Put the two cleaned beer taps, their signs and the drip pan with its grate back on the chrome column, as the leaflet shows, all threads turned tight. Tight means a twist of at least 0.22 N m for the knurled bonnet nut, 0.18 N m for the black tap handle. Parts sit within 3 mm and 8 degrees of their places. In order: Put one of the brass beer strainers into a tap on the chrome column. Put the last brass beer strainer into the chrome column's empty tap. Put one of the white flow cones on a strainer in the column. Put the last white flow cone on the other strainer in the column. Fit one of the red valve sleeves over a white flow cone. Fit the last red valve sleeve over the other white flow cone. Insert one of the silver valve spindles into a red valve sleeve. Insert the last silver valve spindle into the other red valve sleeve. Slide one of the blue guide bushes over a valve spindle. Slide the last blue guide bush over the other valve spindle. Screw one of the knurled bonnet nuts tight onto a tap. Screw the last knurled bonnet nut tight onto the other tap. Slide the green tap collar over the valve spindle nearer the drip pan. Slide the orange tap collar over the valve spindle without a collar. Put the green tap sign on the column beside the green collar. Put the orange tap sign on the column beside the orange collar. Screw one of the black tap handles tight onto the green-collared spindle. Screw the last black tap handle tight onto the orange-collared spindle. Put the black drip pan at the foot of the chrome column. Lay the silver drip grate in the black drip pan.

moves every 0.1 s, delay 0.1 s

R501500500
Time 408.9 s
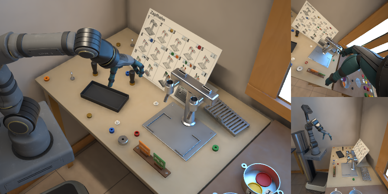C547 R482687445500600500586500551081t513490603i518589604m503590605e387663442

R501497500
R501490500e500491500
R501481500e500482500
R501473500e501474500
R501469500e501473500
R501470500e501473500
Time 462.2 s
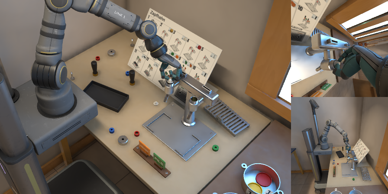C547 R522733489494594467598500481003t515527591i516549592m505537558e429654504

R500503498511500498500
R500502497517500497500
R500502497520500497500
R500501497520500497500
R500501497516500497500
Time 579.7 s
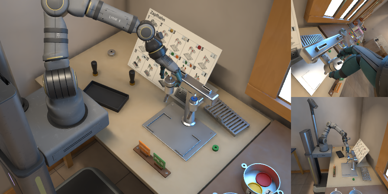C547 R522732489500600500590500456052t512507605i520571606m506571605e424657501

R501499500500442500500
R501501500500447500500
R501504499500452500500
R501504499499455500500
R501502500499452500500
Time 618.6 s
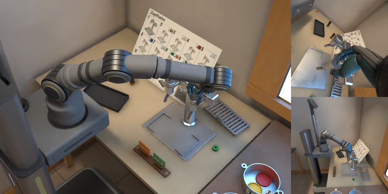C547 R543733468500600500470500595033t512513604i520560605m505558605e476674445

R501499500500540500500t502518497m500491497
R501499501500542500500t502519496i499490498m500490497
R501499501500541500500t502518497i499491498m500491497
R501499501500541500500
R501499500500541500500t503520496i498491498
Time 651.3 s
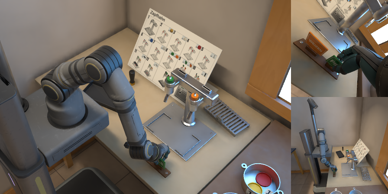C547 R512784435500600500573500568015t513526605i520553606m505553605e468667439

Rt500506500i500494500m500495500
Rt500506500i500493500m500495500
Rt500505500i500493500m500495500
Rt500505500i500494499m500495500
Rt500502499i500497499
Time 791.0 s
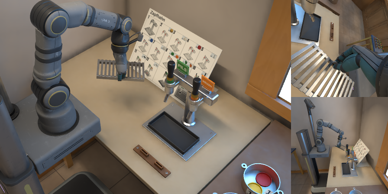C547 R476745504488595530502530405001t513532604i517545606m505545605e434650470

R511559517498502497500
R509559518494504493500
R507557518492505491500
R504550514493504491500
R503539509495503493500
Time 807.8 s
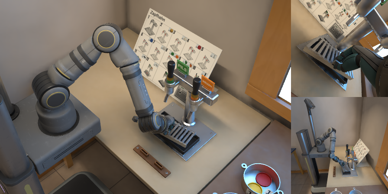C547 R520779465504600508569492572001t512531605i521543606m506546605e469675478

R510510508
R506510505
R500510501i496489495m499493496
R496507501
R495505502
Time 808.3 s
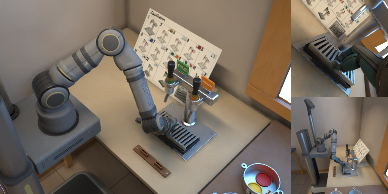C547 R521783467504600508569492572001t514531605i520544606m506544604e471678479

R493503504
R493502505
R496502502
R499504500
R500505498
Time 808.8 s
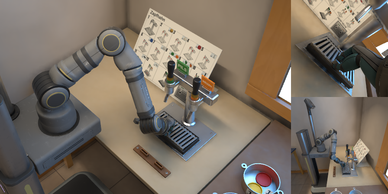C547 R520785467504600508569492572001t514531605i520545606m506544604e471678479

R501504497
R501503497t501522491i497487495m499494497
R501502498
hold
hold
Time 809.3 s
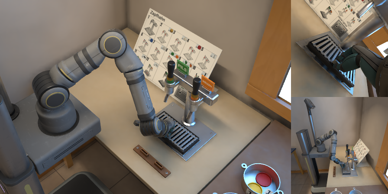C547 R520786467504600508568492572001t514532605i520545606m506545604e472680478

R500499500
hold
hold
hold
R501500500t501519492i497488495m499494497
Rt500508497i499495498m500498499
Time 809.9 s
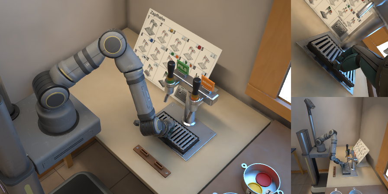C547 R520786467504600508568492572001t513532605i520545606m505545604e472680478

Rt500499500i500501500m500501500
R500500500
Rt500499500i500502500m500502500
Rt500498500i500502500m500502500
Rt500496500i500505500m500505500
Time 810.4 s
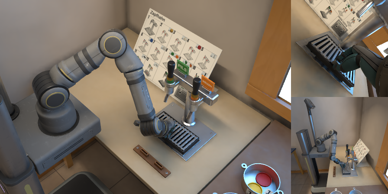C547 R520786466504600508568492572006t513529605i520547606m506547605e472680478

Rt500493499i499508499m500507500
Rt500496499i500506499m500505500
hold
R500499500m500502501
R499491499t500494500i500506500m500507500
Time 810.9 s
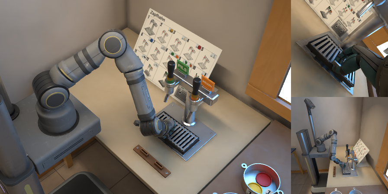C547 R520786466504600508568492572017t513524604i520554605m506553605e472680478

R498481498t499489500i500512500m500512500
R496471492497499503500m500511500
R493467484493498506500i500507500
R486461479489498510500
R479457478486500511500
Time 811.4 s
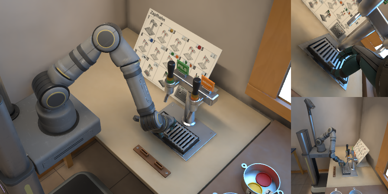C547 R518775462498600502567500574039t512514604i520565605m506565605e466671478

R477458482486501510500e462469508
R479465487487502508500
R487478493491501506500
R494489497
hold
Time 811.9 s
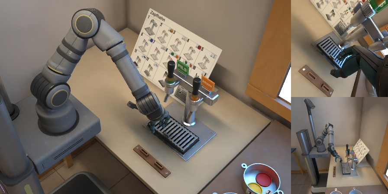C547 R509762456487598486567519571040t512513604i520566605m506566605e453661481

hold
hold
hold
hold
hold
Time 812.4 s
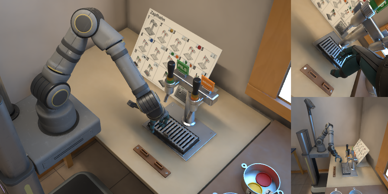C547 R509761456487598486567520571040t512513604i520566605m506566605e453661481

hold
hold
hold
hold
hold
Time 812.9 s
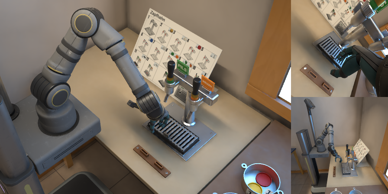C547 R509761456487598486567520571040t512513604i520566605m506566605e453661481

done
